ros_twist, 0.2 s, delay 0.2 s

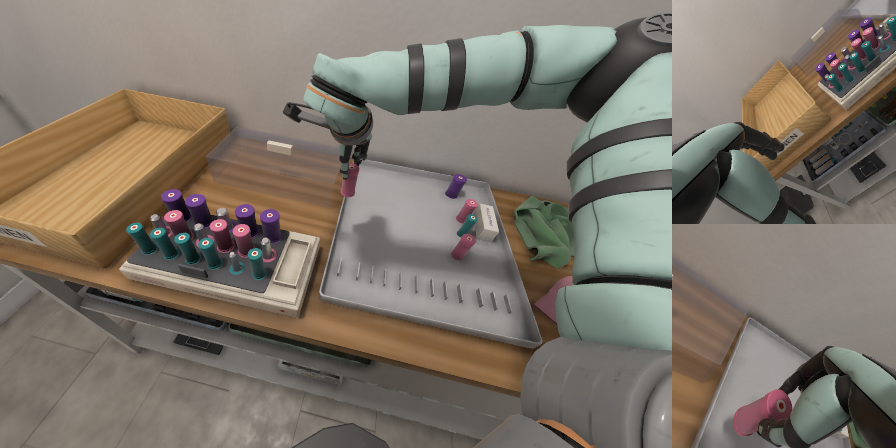R 534 -283 996, 0 0 -100, 50 -86 0, 15, tips 12 20 104, 12 57 105, 6 38 53. L 439 431 1094, 0 0 -100, -87 50 0, 81, tips 13 10 103, 18 -89 104, 3 -90 105. Base. Head -27 37. Camera 177 -39 1298, 58 -36 -73, -44 -89 9

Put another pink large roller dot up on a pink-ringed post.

right_twist: {linear: {x: -0.040, y: 0.236, z: -0.001}, angular: {x: 0.00, y: 0.03, z: -0.18}}
right_gripper: {position: 0.000}
right_thumb: {thumb_x: 0.000, thumb_y: 0.000, thumb_z: 0.000}
right_index: {index_x: 0.000, index_y: 0.000, index_z: 0.000}
right_middle: {middle_x: 0.000, middle_y: 0.000, middle_z: 0.000}
left_twist: {linear: {x: 0.000, y: 0.002, z: -0.001}, angular: {x: 0.00, y: 0.00, z: 0.00}}
left_gripper: {position: 0.081}
left_thumb: {thumb_x: 0.000, thumb_y: 0.000, thumb_z: 0.000}
left_index: {index_x: 0.000, index_y: 0.000, index_z: 0.000}
left_middle: {middle_x: 0.000, middle_y: 0.000, middle_z: 0.000}
cmd_vel: {linear: {x: 0.000, y: 0.000}, angular: {z: 0.00}}
head: {pan: 0.00, tilt: 0.00}
